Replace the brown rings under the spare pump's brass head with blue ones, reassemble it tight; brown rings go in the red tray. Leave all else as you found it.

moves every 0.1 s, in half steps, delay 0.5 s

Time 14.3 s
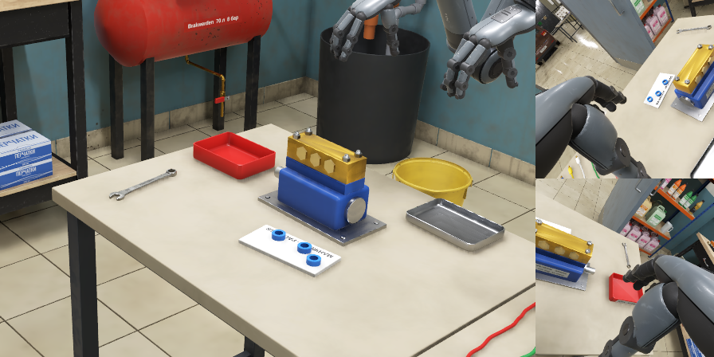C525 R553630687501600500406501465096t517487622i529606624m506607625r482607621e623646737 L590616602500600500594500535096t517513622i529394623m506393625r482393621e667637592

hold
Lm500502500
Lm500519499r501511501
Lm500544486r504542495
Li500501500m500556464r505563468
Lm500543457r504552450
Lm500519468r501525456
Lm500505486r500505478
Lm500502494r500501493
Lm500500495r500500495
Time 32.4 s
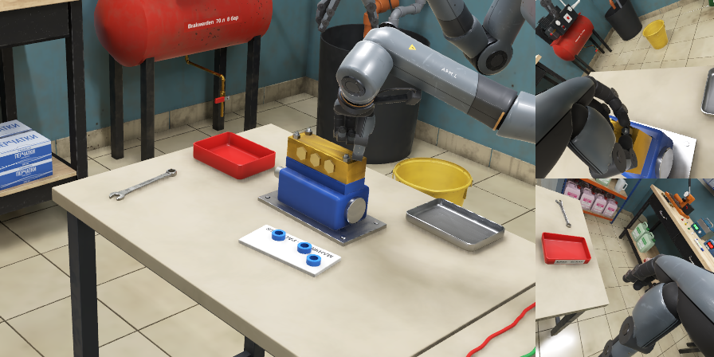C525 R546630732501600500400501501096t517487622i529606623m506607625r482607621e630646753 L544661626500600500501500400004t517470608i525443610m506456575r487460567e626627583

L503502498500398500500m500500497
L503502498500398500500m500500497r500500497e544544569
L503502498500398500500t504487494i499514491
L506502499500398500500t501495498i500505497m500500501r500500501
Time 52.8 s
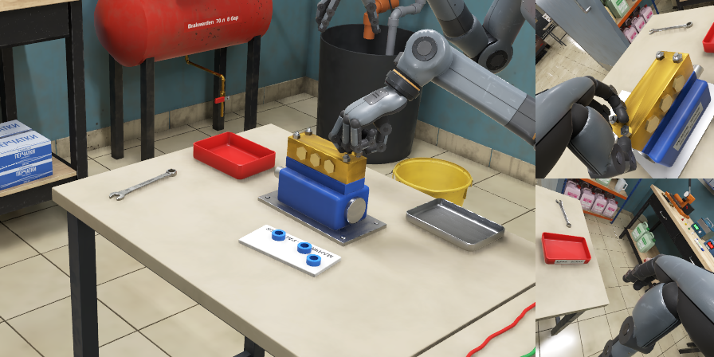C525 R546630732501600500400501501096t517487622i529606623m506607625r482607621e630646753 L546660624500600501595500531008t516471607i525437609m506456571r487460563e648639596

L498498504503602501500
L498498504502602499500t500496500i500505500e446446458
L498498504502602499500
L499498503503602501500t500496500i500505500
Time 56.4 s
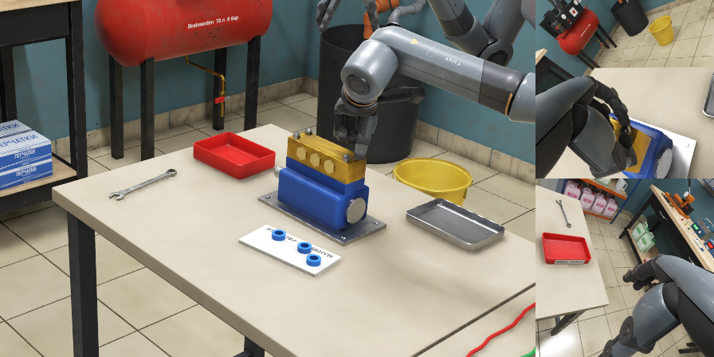C525 R546630732500600500400500501096t517487622i529606623m506607625r482607621e630646753 L545660625500600500504500400003t517468608i525442610m506456575r487460567e626613573

L501500497500398500500m500500497r500500497e561544524
L501500497500400500500
L502500496500398500500m500500497r500499497
L503500498500398500500t502491496i499509495m500500499r500500499
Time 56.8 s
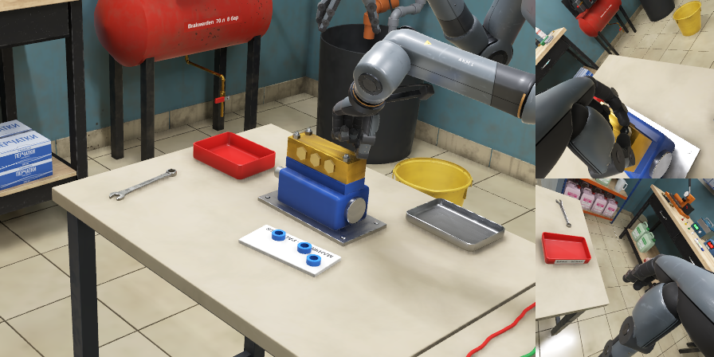C525 R547630732501600500400501501096t517487622i529606623m506607625r482607621e630646753 L545660625500600500538500407001t516467607i525442609m506456571r487460563e634614571

L503500498500398500500t499500500i500501500m500500501r500500502
L504500500498420501500t500501500i500499500m500500502
L503500501498458501500t500502500i500498500
Lt500503500i500497500
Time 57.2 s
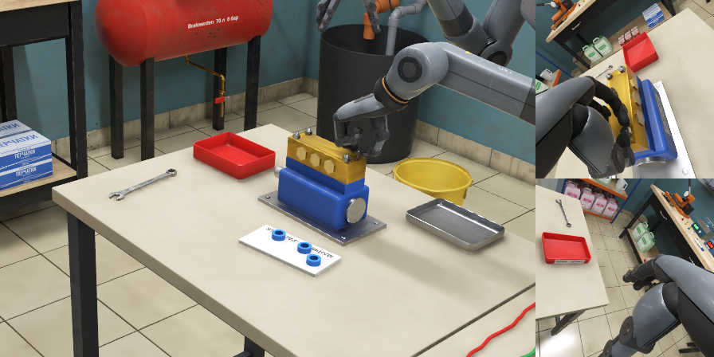C525 R546630732501600500400501501096t517487622i529606623m506607625r482607621e629646753 L545660625501600500591499458001t516467607i525442609m506456567r487460560e647622575

Lt500504500i500497500
Li500496500m500500501
Lm500500504r500501503
Lt501500501m500500505r500501504
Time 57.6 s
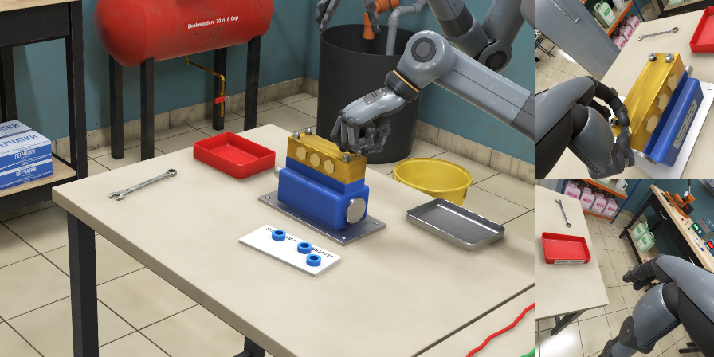C525 R546630732501600500400501501096t517487622i529606623m506607625r482607621e629646753 L545660624500600500597500526002t516467607i525442609m506456567r487459560e647635589

L500500500500522500500m500500505r500500504
L499500498500562500500t501500500r500500503
L497500499502592499500m500500502
L498498501502602499500r500500501
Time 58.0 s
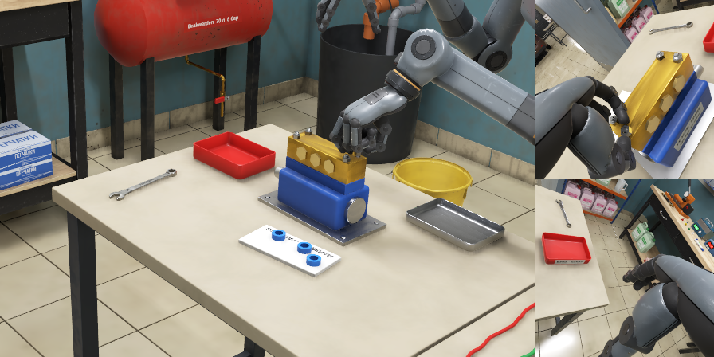C525 R546630732501600500400501501096t517487622i529606623m506607625r482607621e629646753 L546660624500600500595500531007t516471607i525438609m506456568r487459561e646636590

L498498501501602502500
L498498504503602501500e465430449
L498500504502602499500t500495500i499505500
L497498502503602501500e434462484
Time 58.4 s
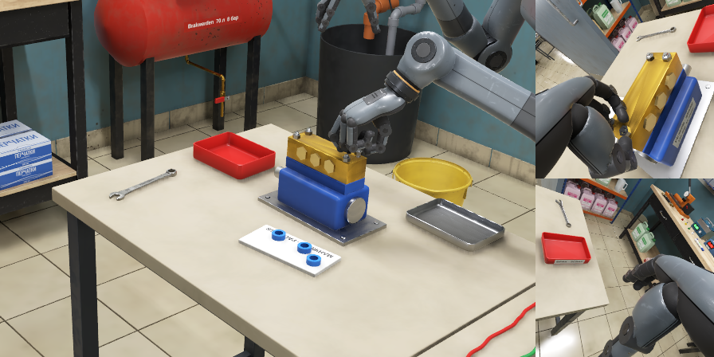C525 R546630732501600500400501501096t517487622i529606623m506607625r482607621e629646753 L545661625500600500598500519008t516471608i525436609m506456573r487460565e648633586

L499498503503602501500i499505499
L500496504502602499500i499506499
L499496503502580499500t501500499i500503498
L499498503502542499500t501493496i499509495m500500498r500499498
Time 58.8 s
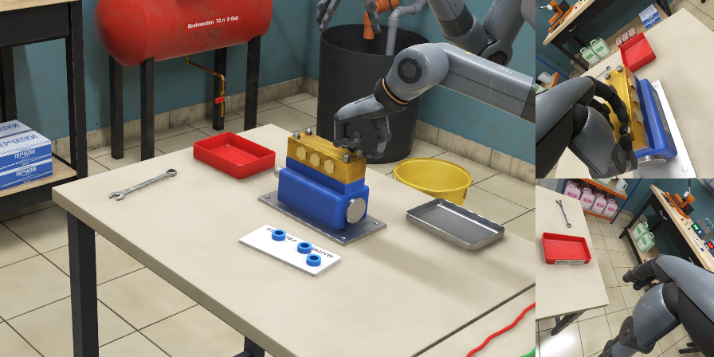C525 R547630732500600500400500501096t517487622i529606623m506607625r482607621e629646753 L545661624500600499585499447008t517471607i525436609m506456575r487460566e644617572

L500500500500490500500t502486493i499514491m500500497r500500497
L501500497500438500500t503484492i499515490
L502500496500406500500t503486493i499513492m500500497r500500497
L502502496500398500500t504484491i499515490m500500497r500500497e578508490
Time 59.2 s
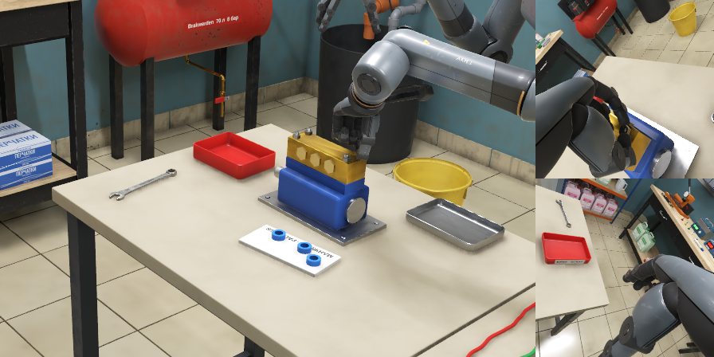C525 R546630732500600500400500501096t517487622i529606623m506607625r482607621e630646753 L545661625500600499517499401002t517467608i525442609m506456575r487460566e629611571

L502502496500398500500m500500497
L503502498500400500500m500500497r500500497e562542521
L503502498500398500500m500500497
L503500498500398500500
